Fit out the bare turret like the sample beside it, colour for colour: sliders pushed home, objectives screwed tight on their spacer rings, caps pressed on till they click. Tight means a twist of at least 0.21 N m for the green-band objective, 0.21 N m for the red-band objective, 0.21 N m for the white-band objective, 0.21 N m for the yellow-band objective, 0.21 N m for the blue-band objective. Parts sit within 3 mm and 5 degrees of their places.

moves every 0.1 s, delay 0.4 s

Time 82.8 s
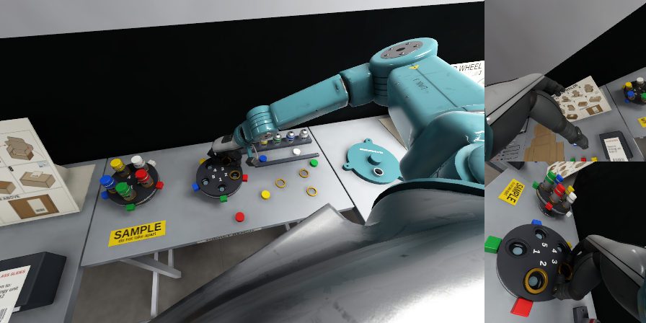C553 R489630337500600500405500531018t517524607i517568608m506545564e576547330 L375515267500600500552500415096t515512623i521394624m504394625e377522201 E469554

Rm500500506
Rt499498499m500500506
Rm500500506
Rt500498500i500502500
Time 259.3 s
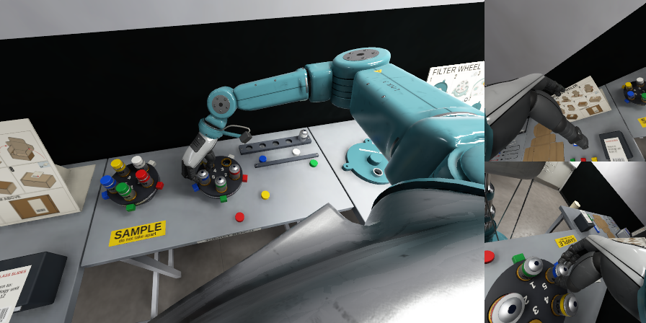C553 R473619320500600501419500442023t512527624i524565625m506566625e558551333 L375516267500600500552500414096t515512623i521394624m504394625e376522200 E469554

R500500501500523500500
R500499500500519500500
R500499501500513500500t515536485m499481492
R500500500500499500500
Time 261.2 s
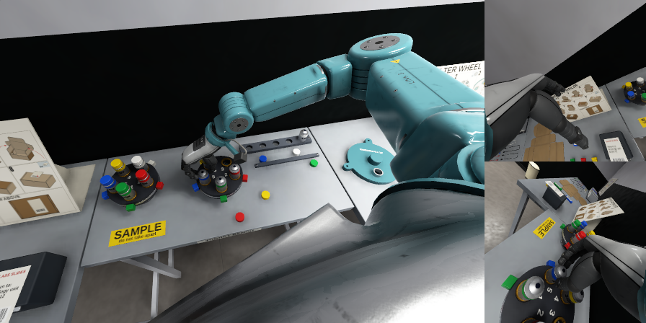C553 R473616320500600500401500488026t509526624i525566625m507568626e565546333 L375516267500600500552500415096t515512623i521394624m504394625e377522201 E469554

R545492529499501500500
R546498530499502500500
R546504530e536498482
R546507530500501499500
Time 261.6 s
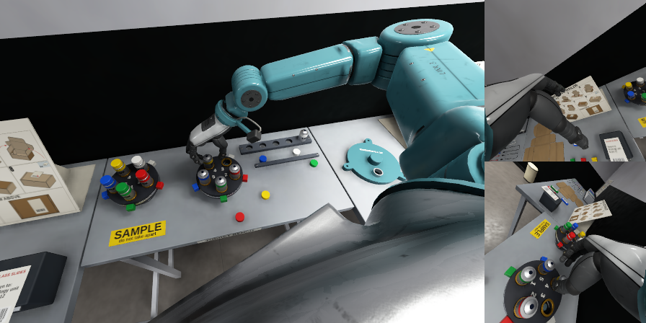C553 R482604326500600501401500489041t513518624i524574625m506574625e574540331 L375516267500600500552500414096t515512623i521394624m504394625e377522201 E469554

R546509530500501499500
R546511529500501499500
R546512529500502500500
R545513529
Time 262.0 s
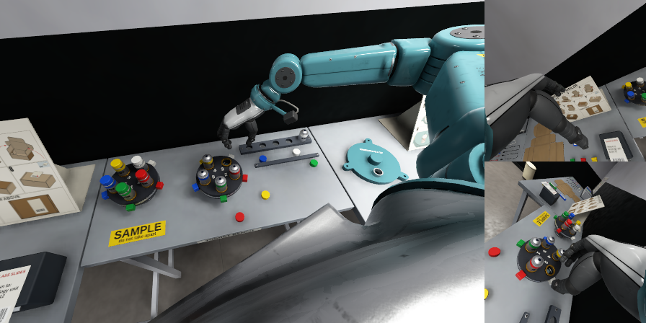C553 R502603338500600500400500491041t515519624i524574625m506574625e591539324 L375516267500600500552500414096t515512623i521394624m504394625e377522201 E469554

R545514529500501499500
R545515529500501499500
R545517529
R544518529501501500500
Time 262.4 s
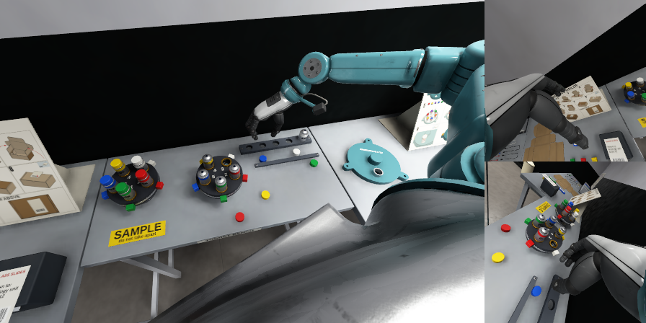C553 R520607349500600500400500493041t515519624i524574625m506574625e601541317 L375515267500600500552500414096t515512623i521394624m504394625e377522201 E469554

R544518528501502499500e495503505
R543519528
R538518525
R532518520500501500500
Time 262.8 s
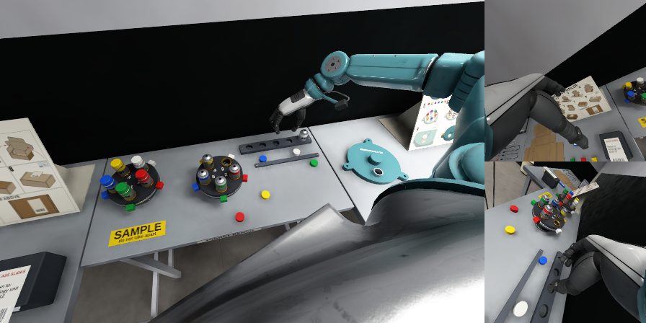C553 R542615363500600499400500494041t515519624i524574625m506574625e604543314 L375515267500600500552500414096t515512623i521394624m504394625e377522201 E469554

R523513515
R514509509
R507506504
R503504502
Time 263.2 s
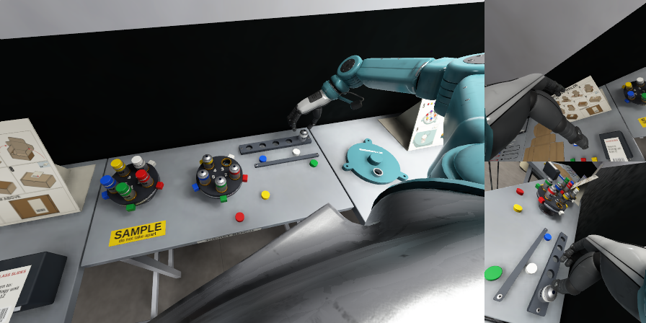C553 R557622374500600500400500496041t515519624i524574625m506574625e601546317 L375516267500600500552500415096t515512623i521394624m504394625e377522201 E469554

hold
hold
hold
hold
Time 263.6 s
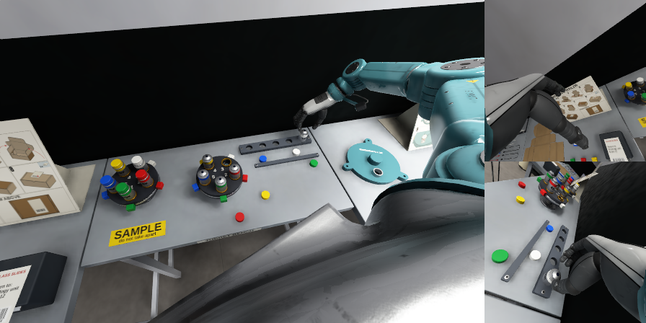C553 R564626378500600500400500497041t515519624i524574625m506574625e597549319 L375516267500600500552500415096t515512623i521394624m504394625e377522201 E469554

hold
R499508502
R498517503t500503500i500497500m500497500
R497521502t500505500i500495500m500495500
R499519501t500505500i500495500m500495500
R500512500t500505500i500495500m500495500
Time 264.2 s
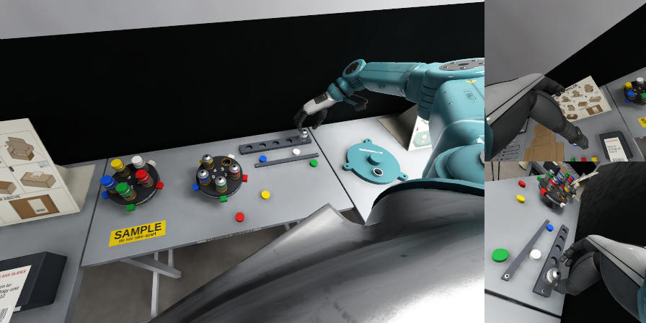C553 R565627378500600500400500497041t515519624i524574625m506574625e597550319 L375516267500600500552500414096t515512623i521394624m504394625e377522201 E469554

Rt500504500i500495500m500495500
Rt500504500i500495500m500495500
Rt500499500i500495500m500498500
Rt501505499i500498499m500498499
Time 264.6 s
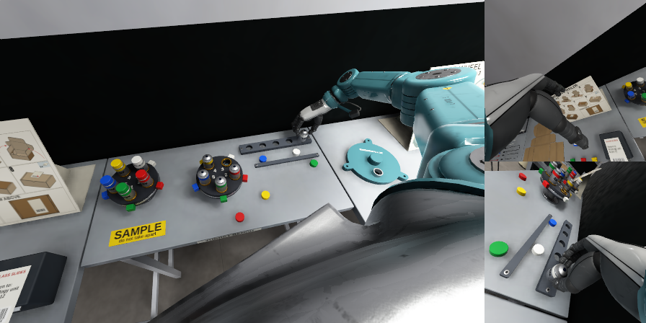C553 R564635379500600500400500497031t515523624i524569625m506570625e592555321 L375516267500600500552500415096t515512623i521394624m504394625e377522201 E469554

Rt501513496i499495498m500495497
Rt502522494i499492497m500491496
Rt502521494i499491497
Ri499490497m499490496
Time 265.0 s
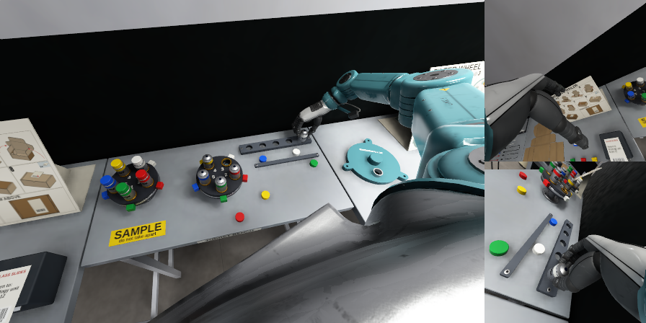C553 R564635379500600500400500497027t515524625i524565626m506566626e592555321 L375516267500600500552500414096t515512623i521394624m504394625e377522201 E469554

Ri498490497
R500498500
R500489500t502520494
R500479498500498500500
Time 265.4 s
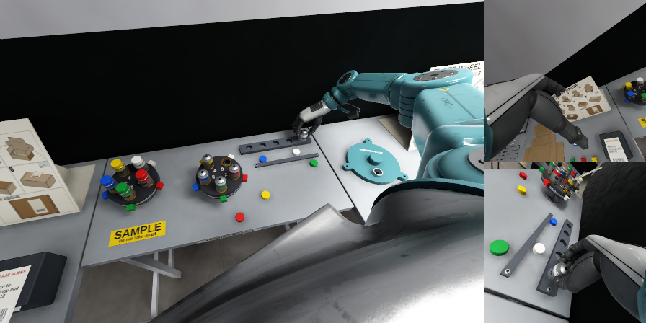C553 R564636379500600500400500497024t515527624i524565625m507566625e591555321 L375516267500600500552500415096t515512623i521394624m504394625e377522201 E469554

R496478484500490500500
R488482469500481500500
R475484465500471500500
R463485468500463500500
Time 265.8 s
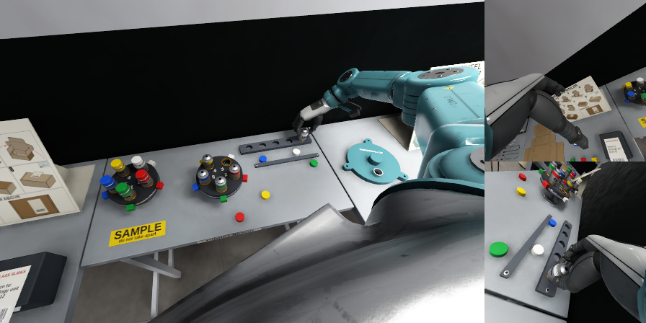C553 R564633379500600500400500497024t515526624i524565625m506566625e592554321 L375516267500600500552500415096t515512623i521394624m504394625e377522200 E469554

R455486471500460500500
R453487473499459500500
R452488475499458500500e465499521
R450489477499459500500e458498522
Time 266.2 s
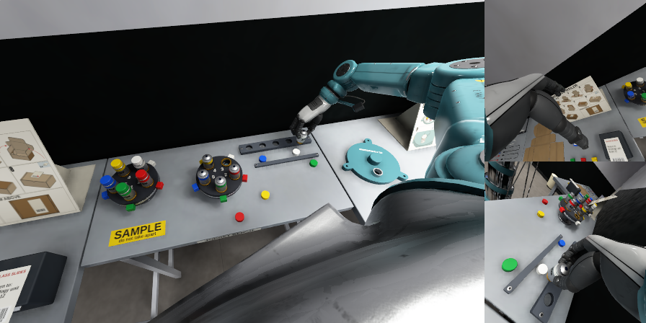C553 R556625367500600500407500464024t515527624i524565625m506566625e598549318 L375516267500600500552500415096t515512623i521394624m504394625e376522201 E469554

R450489479500459500500e455498520
R450490479500459500500
R449491480500459499500
R449492480500460499500
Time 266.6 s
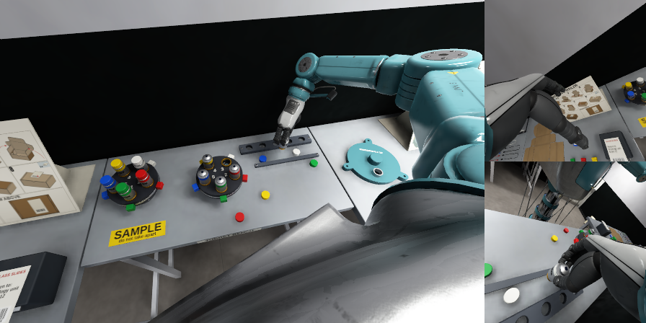C553 R536620356500600500445500417024t515527624i524565625m506566625e588548325 L375516267500600500552500415096t515512623i521394624m504394625e376522201 E469554

R449492481500460500500e438498506
R450493482499461500500e437496500
R456496485500466500500e444498495
R465498487500472500500e455499493
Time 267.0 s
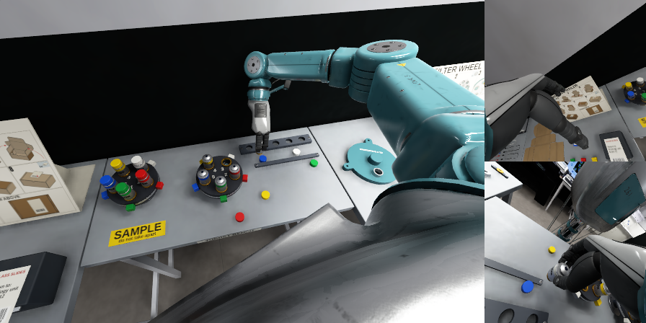C553 R514615347501600501503501400024t515527624i524565625m506566625e567548332 L375516267500600500552500415096t515512623i521394624m504394625e377522201 E469554

R477500491500481500500t501520494m500491497
R487501496500490500500
R494502499500496500500
R497502499501498500500
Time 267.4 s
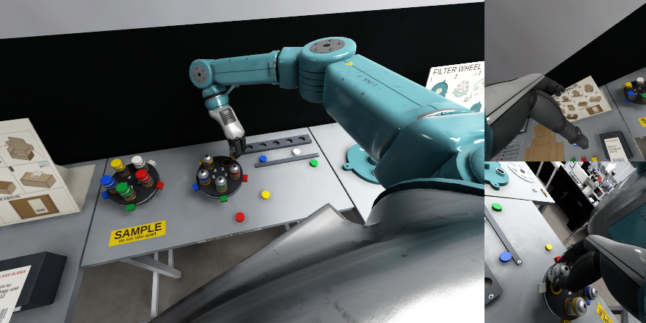C553 R495613340500600500555500416024t515527624i524565625m506566625e541548333 L375516267500600500552500415096t515512623i521394624m504394625e377522201 E469554

hold
R500500500500500501500
hold
R500500500
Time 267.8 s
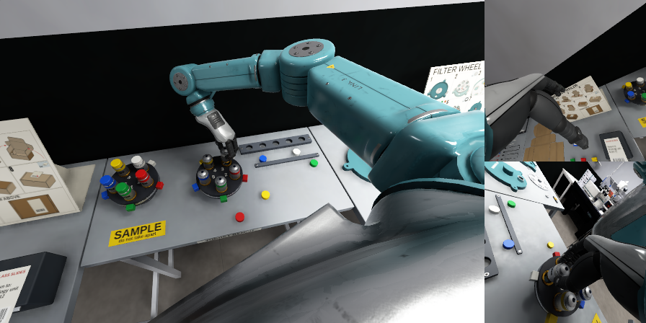C553 R489614338501600500566499425024t515527624i524565625m506566625e532548330 L375516267500600500552500415096t515512623i521394624m504394625e377522201 E469554

hold
hold
R500500500
R501502500500499499500
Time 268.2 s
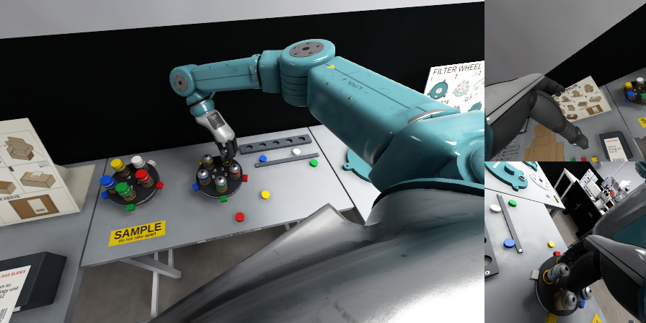C553 R489614338500600500567500425024t514527624i524565625m506566625e532548330 L375516267500600500552500414096t515512623i521394624m504394625e377522201 E469554

R501504499
R500505499
R500506500
R500506500
R500505500
R500505500
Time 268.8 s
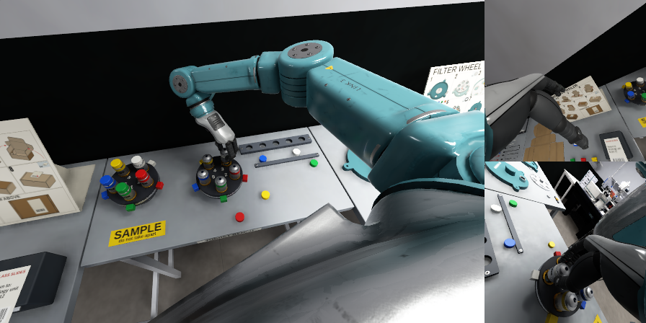C553 R489615338501600500567500426024t514527624i524565625m506566625e531548330 L375516267500600500552500415096t515512623i521394624m504394625e377522201 E469554

R500504500
hold
hold
R500500499500515500500
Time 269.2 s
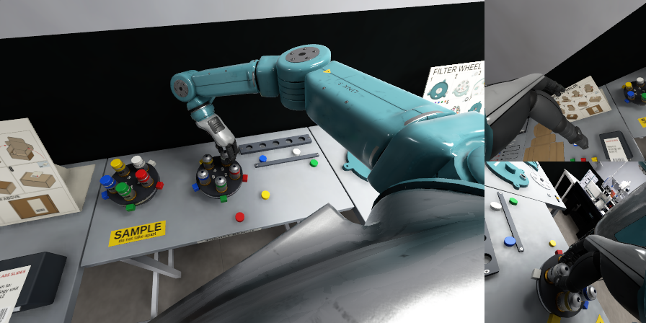C553 R489618338501600500567500426024t514527624i524565625m506566625e531550330 L375516267500600500552500415096t515512623i521394624m504394625e377522201 E469554

R500500499500531501500
R500500499500545501500e526503507
R499500499500555500500
R499500500500559500500e549502506
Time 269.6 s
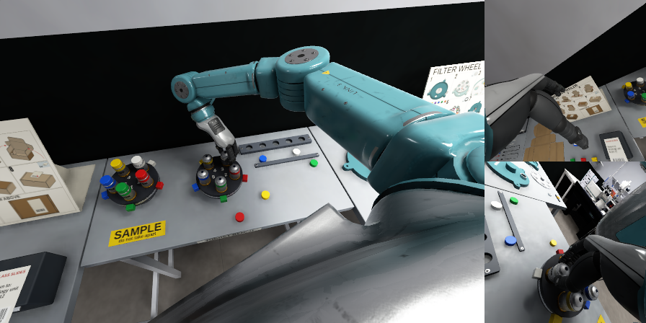C553 R489618338501600500567500426024t515527624i524565625m506566625e531550330 L375516267500600500552500414096t515512623i521394624m504394625e377522201 E469554

R500500500500559501500
R500500500500559501500e558498499
R500500500500559501500
R500500500500554501500
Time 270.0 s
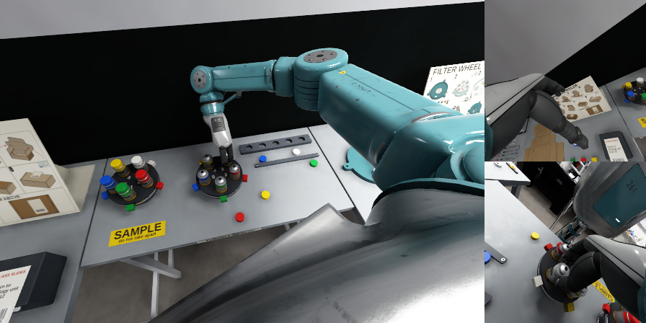C553 R489619338501600501511501401024t515526624i524565625m506566625e542552332 L375516267500600500552500414096t515512623i521394624m504394625e377522200 E469554

R500500500500549500500e535488494
R500500501500544500500
R500500501500539501500
R500500500500535501500
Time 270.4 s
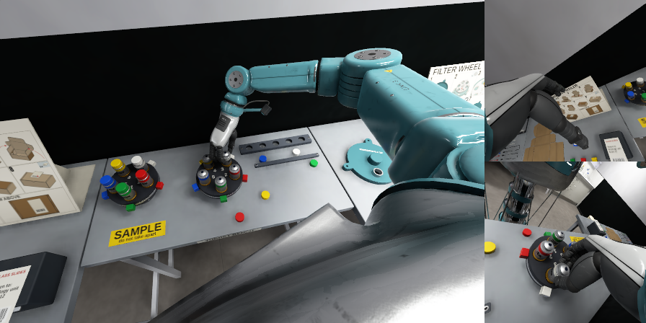C553 R489619338501600501431501428024t514526624i524565625m506566625e566551332 L375516267500600500552500414096t515512623i521394624m504394625e377522201 E469554

R500500500500534500500e511507495
R500500499499536500500e511524492
R500500500500539500500e506533491
R500500500500543500500e498537491
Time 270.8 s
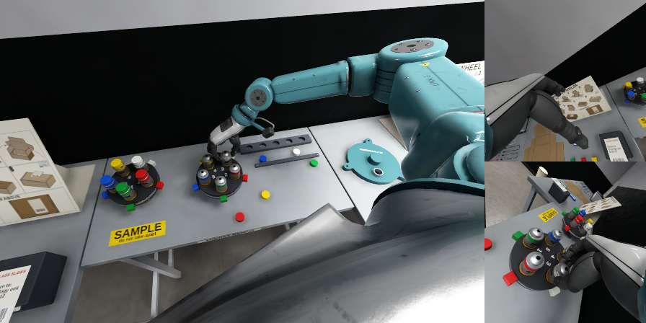C553 R489619338501600500401501486024t514527624i524565625m506566625e578546330 L375516267500600500552500415096t515512623i521394624m504394625e377522201 E469554

R500500500500550500500
R500501501500555500500t503515496i499492498m500492497
R500500500501550499500t501505499i500497499m500497499
R501500500501537499500t500499500i500501500m500501500
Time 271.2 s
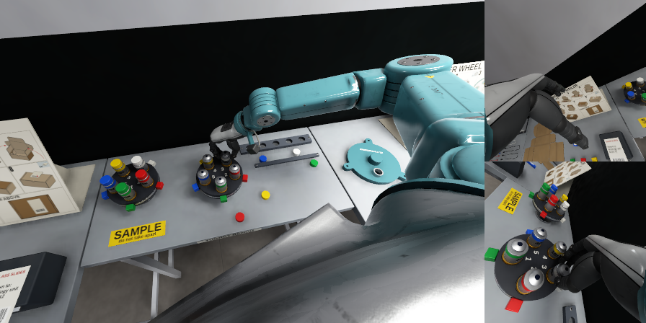C553 R489619337501600500407501538024t513527624i524565625m506566625e582553326 L375516267500600500552500414096t515512623i521394624m504394625e377522201 E469554

R501498500500508499500t500499500i500501500m500501500
R501497500500479499500t500498500i499502500m500502500
R501498500500457499500t500498500i500502500m500502500
R501500499499446499500t500496500i500505500m500505500e532474499
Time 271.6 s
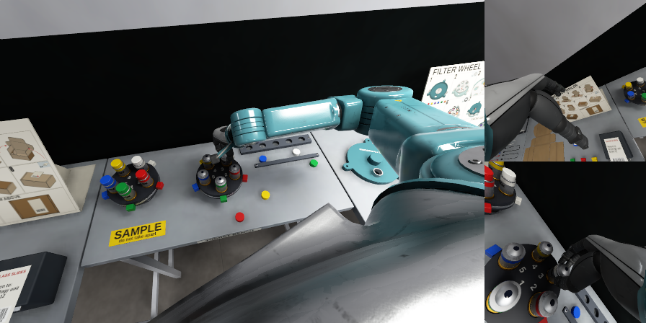C553 R489619338500600500457500590025t513526624i524565625m506566625e573566326 L375516267500600500552500415096t515512623i521394624m504394625e377522201 E469554

R500500499499448500500t501496500i500505500e522469502
R500500500499453501500e509464506
R500500501499457501500t502499500e498462509
R501499502500462500500e491470509
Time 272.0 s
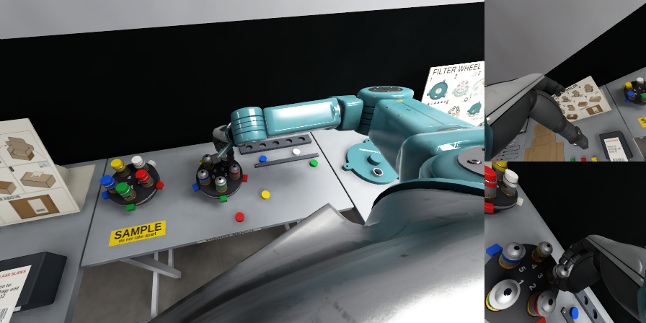C553 R489618338501600500440500580030t513524624i524568625m506569625e577564325 L375516267500600500552500414096t515512623i521394624m504394625e377522201 E469554

R500499503500466500500
R500500502499466500500m501500500
R500500501499463500500
R499500499500458500500
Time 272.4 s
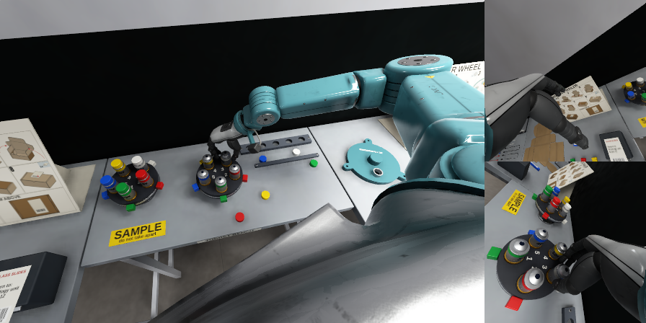C553 R489618337501600500402501520038t514520624i524573625m506573625e582550328 L375516267500600500552500414096t515512623i521394624m504394625e377522201 E469554

R499500499500453500500e467509507
R499500500500447500500
R499500500500443500500
R500500500499441500500e442502503
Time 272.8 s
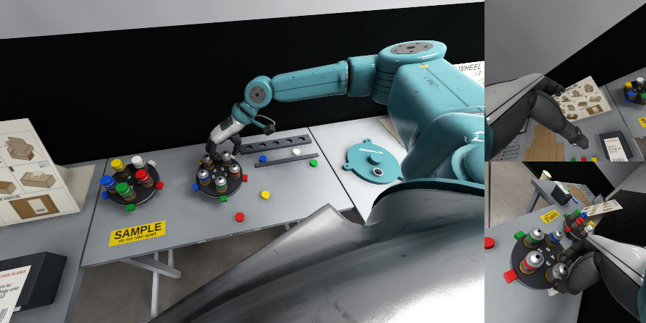C553 R489618338501600500405501469038t515520624i524573625m507573625e576548330 L375516267500600500552500415096t515512623i521394624m504394625e377522201 E469554

R500500500500440499500
R500500500501440499500
R500500500501443499500t500503500i500497500m500496500e454495493
R500502501501451499500t500504500i500496500m500495500
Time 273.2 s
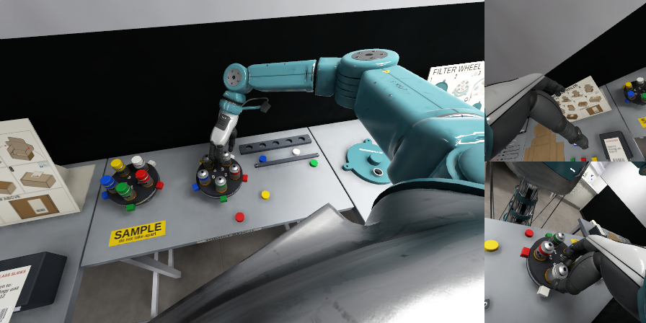C553 R489618338500600500453500412038t515520624i524573625m507573625e559552333 L375516267500600500552500415096t515512623i521394624m504394625e377522201 E469554

R500503501501466499500t500504500i500496500m500495500
R500503501501496499500t500504500i500496500m500495500
R501501501501524499500t500498500i500496500m500495500
R501501501501545500500t500498500i500496500m500495500e528502507
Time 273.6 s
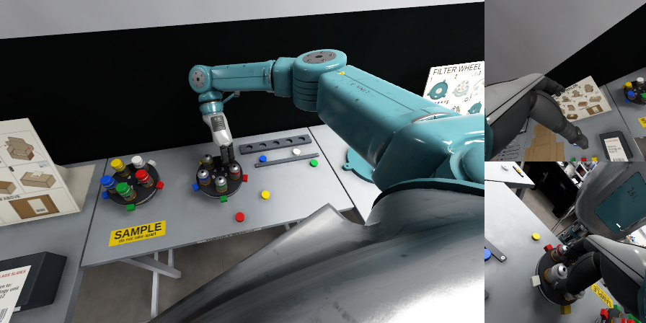C553 R489618337500600499538499407037t515521624i524573625m507572625e537551331 L375516267500600500552500415096t515512623i521394624m504394625e377522201 E469554

R501501501501555500500t501500500i500501500m500499499
R500500501501559500500t501509499i499497499m499496498
R500500501500560500500t501517496i499494498m499492496e557499503
R501499501500561501500t502521495i499491498m499489496
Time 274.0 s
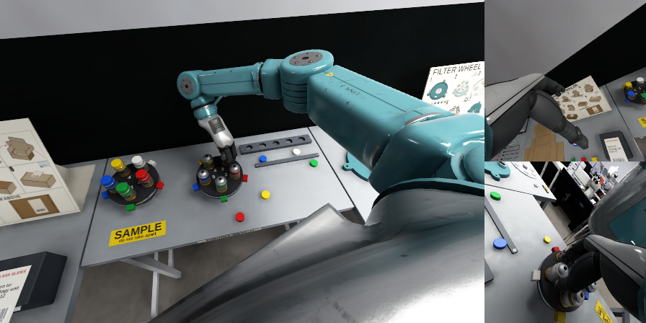C553 R489619338501600499548499412028t515524624i524568625m507566626e534552330 L375516267500600500552500415096t515512623i521394624m504394625e377522201 E469554

R501499500500559501500
R501499500500553501500i499490498m500488496e547491493
R500499500500548501500
R501500500500543501500i498490497e527482495
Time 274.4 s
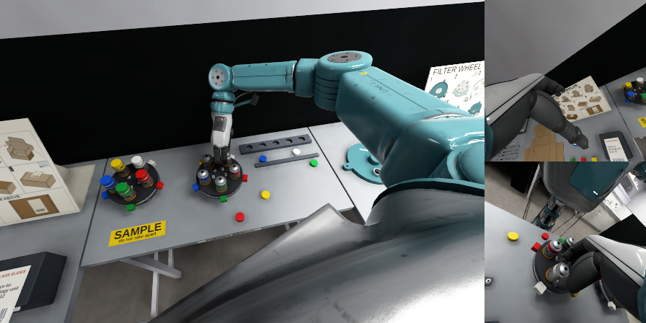C553 R489619338501600501477501403027t515524624i523567625m506566625e554552333 L375516267500600500552500414096t515512623i521394624m504394625e377522201 E469554

R501500499500538501500t502519494
R501500499500534500500
R501500498500533500500e512506495
R501500498500536501500e514525491
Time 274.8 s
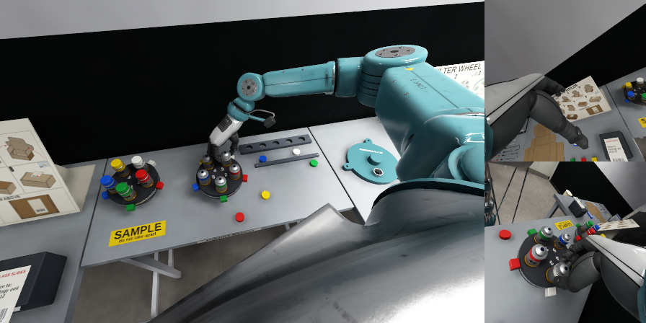C553 R489619338502600500409502458024t515526624i524566625m507565625e573549331 L375516267500600500552500414096t515512623i521394624m504394625e377522201 E469554

R501500498500539501500e510534490
R500499499500542500500e501534492
R500499499500549500500
R500499499501555500500t503515496i499492498m499491496
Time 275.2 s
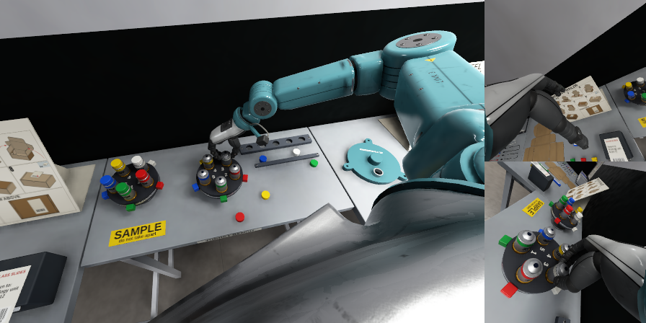C553 R489619338502600500400502509024t514526624i524565625m507565626e580545329 L375516267500600500552500415096t515512623i521394624m504394625e377522201 E469554

R500499499501550501500t501506499i500497499m500496499
R500499499501538501500t499500500i500501500m500501500
R499497499501511500500t499499500
R499496499501481499500t500499500i499502500m500502500e513488502
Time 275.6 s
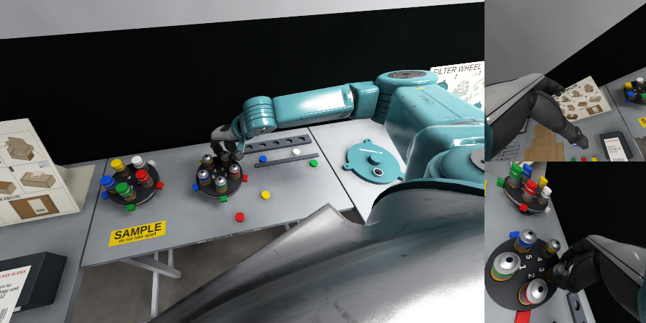C553 R489619338501600499425502567024t514526624i524566625m507565626e580559326 L375516267500600500552500414096t515512623i521394624m504394625e377522200 E469554

R500497499500459500500t500498500i500502500m500502500e530478500
R501499499499447500500t501495500i500505500m500506500
R500499499500449500500m500507499e524474499
R499499500500457501500t501498500i500503500m500505499e510468504
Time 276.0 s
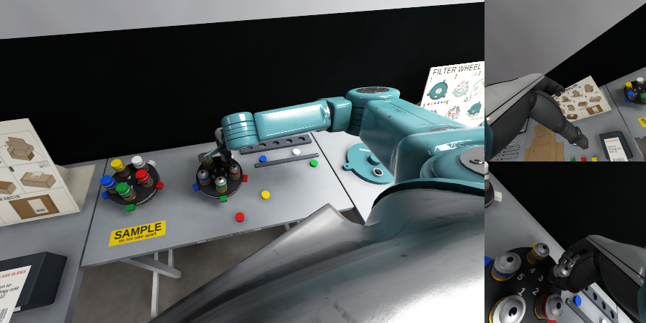C553 R489619338500600499469501595027t514525624i524567625m506567626e570566326 L375516267500600500552500415096t515512623i521394624m504394625e377522201 E469554

R500499500499462501500m500501499e501468506
R500499501499464501500i500501500m500499500
R500499502500465501500e490484506
R500500501500466500500
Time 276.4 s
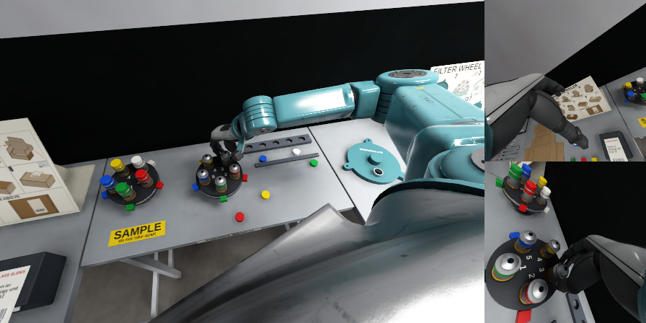C553 R489618337502600500415501553036t514521624i524572625m506573626e581556326 L375515267500600500552500414096t515512623i521394624m504394625e376522201 E469554

R500499501500465500500
R500500499499460500500
R499500499499456500500
R499500499500450500500
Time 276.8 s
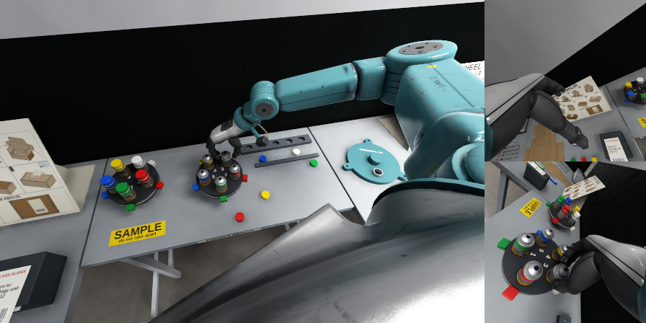C553 R489618337501600500400501501038t515521624i524573625m506574625e580546329 L375516267500600500552500415096t515512623i521394624m504394625e376522201 E469554

R499500500500445500500e451507507
R499500500500442500500
R500500500500440500500
R500500500500440499500e444498496
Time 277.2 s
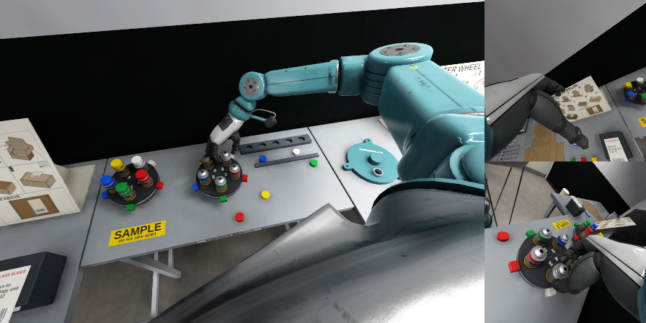C553 R489618338501600500416501446038t515521624i524573625m506573625e571549331 L375516267500600500552500415096t515512623i521394624m504394625e376522201 E469554

R500500500501440499500
R500501501501446499500t500504500i500495500m500495500
R500503500501456499500e471495494
R501503501502471499500t500504500i500495500m500495500
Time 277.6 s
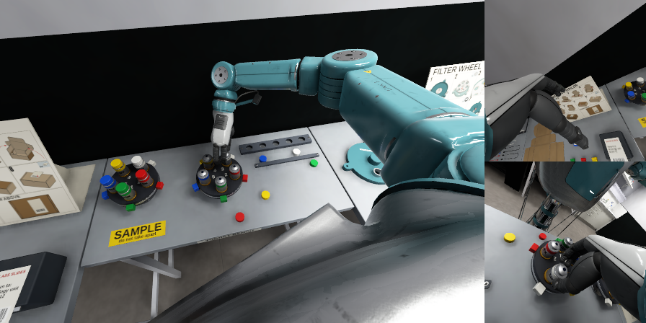C553 R489618338499600500473500404038t515521624i524573625m506573625e550552333 L375516267500600500552500415096t515512623i521394624m504394625e377522201 E469554

Rt500499500i500495500m500495500
Ri500495500m500495500
R500500500500500500500i500499500m500495500
Rt501505499i500498499m500498499
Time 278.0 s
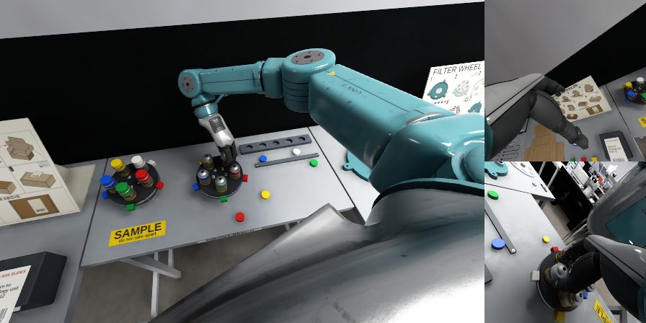C553 R489618337500600498553499415034t515522624i524571625m506571625e532551330 L375516267500600500552500415096t515512623i521394624m504394625e377522201 E469554

Rt501513497i499494498m500495497
R500501501500509500500t502520495i499490497m500492496
R500500501500523500500t501513497i499493498m500494497
R500500500501539500500
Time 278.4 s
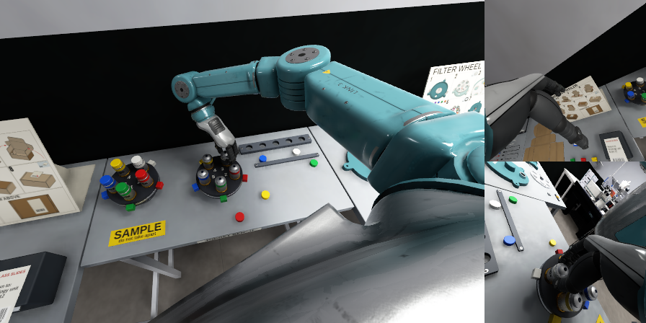C553 R489618337500600500567500426029t515522624i524566626m506566626e531550330 L375515267500600500552500414096t515512623i521394624m504394625e377522201 E469554

R500500500501551500500e535503507
R500500500500558500500t503514497i498492498m499493498
R501500501499560500500t503516496i498491498m499492498e554500504
R501500500500560501500t503519495i498490497m499491497
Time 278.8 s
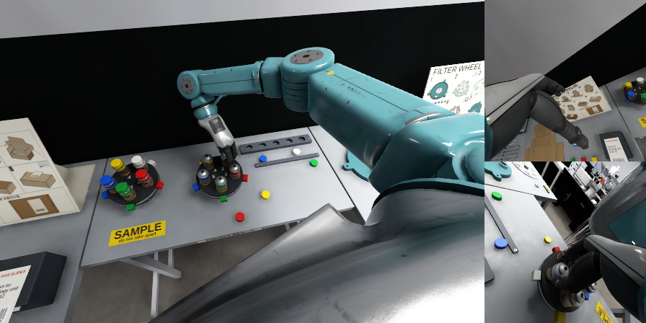C553 R489618338500600500548500412025t514526624i524566625m507565625e533551330 L375516267500600500552500414096t515512623i521394624m504394625e377522201 E469554

R501500500500559501500
R501500500500556501500e551493494
R501500500500551501500
R501500500500546501500
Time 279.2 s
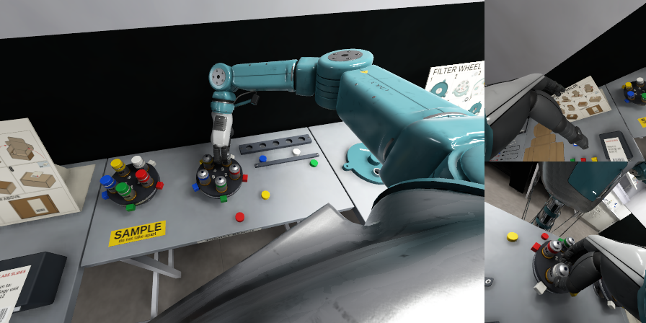C553 R489619338501600500466501406025t514526624i524566625m506565625e551552333 L375516267500600500552500414096t515512623i521394624m504394625e377522201 E469554

R501500500500541500500
R501500499500536500500
R501500498500534501500e512498496
R500501498500535501500e512516493
